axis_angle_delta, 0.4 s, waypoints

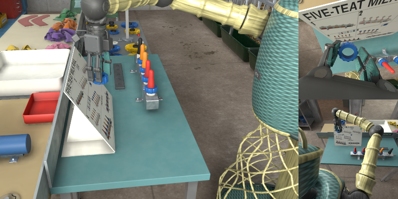R 798 111 278, 1 0 -100, -34 -94 -1, 54. Base. Camera 639 1053 717, -1 -87 -50, -100 1 2

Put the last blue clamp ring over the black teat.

position: -2.7 -14.7 -0.9; rotation: -0.02 0.01 1.00 24.0; gripper: 4.8
base: 0.0 0.0 0.0
